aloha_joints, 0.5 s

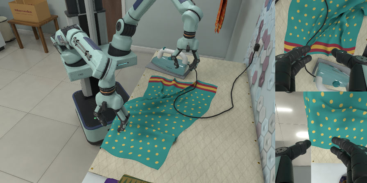R joints -11 64 -12 34 -40 98 -68, 803 -175 820, 6 0 -100, 71 71 5, 56, tips 0 -40 177, 15 38 178, -15 39 178. L joints 5 27 3 84 -47 83 38, 620 338 880, -1 0 -100, -56 -83 0, 56, tips 0 40 176, 15 -38 178, -15 -39 178. Torso joints 326. Camera 1409 -350 1492, -70 35 -62, 45 89 -1
[0.088, 0.475, 0.053, 1.459, -0.815, 1.453, 0.655, 0.37, 0.000, 0.040, 0.176, 0.015, -0.038, 0.178, -0.015, -0.039, 0.178, -0.197, 1.115, -0.202, 0.589, -0.694, 1.705, -1.182, 0.37, 0.000, -0.040, 0.177, 0.015, 0.038, 0.178, -0.015, 0.039, 0.178, 0.326]

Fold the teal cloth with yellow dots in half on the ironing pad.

[0.150, 0.474, 0.052, 1.596, -0.785, 1.267, 0.638, 0.37, 0.000, 0.041, 0.176, 0.015, -0.039, 0.178, -0.015, -0.040, 0.178, -0.161, 1.152, -0.185, 0.596, -0.677, 1.623, -1.201, 0.37, 0.000, -0.041, 0.177, 0.015, 0.039, 0.178, -0.015, 0.038, 0.178, 0.326]
